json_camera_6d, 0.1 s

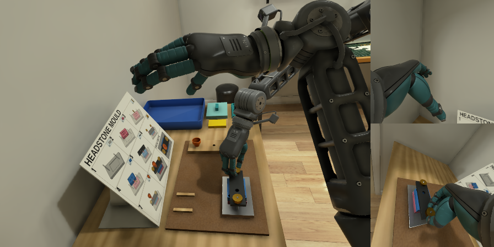R 163 146 739, 13 84 53, -70 46 -55, 19, tips 14 29 124, 24 64 125, 7 63 125, -10 43 56. L -27 -68 373, -70 42 58, 67 11 73, 96, tips 15 12 123, 21 -106 124, 4 -106 125, -13 -107 122. Camera 1435, -13 -84 -53
{"right": {"position": [0.163, 0.146, 0.739], "rotation": [0.706, 0.296, -0.643, -0.696, 0.460, -0.552], "gripper": 0.019, "thumb": [0.014, 0.029, 0.124], "index": [0.024, 0.064, 0.125], "middle": [0.007, 0.063, 0.125], "ring": [-0.010, 0.043, 0.056]}, "left": {"position": [-0.027, -0.068, 0.373], "rotation": [-0.243, -0.901, 0.360, 0.674, 0.110, 0.731], "gripper": 0.096, "thumb": [0.015, 0.012, 0.123], "index": [0.021, -0.106, 0.124], "middle": [0.004, -0.106, 0.125], "ring": [-0.013, -0.107, 0.122]}}

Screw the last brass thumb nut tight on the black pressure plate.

{"right": {"position": [0.163, 0.146, 0.739], "rotation": [0.419, 0.444, -0.792, -0.899, 0.324, -0.293], "gripper": 0.005, "thumb": [0.017, 0.041, 0.121], "index": [0.023, 0.056, 0.123], "middle": [0.006, 0.059, 0.124], "ring": [-0.010, 0.043, 0.056]}, "left": {"position": [-0.027, -0.067, 0.373], "rotation": [-0.244, -0.901, 0.360, 0.673, 0.110, 0.731], "gripper": 0.096, "thumb": [0.015, 0.012, 0.123], "index": [0.021, -0.106, 0.124], "middle": [0.004, -0.106, 0.125], "ring": [-0.013, -0.107, 0.122]}}
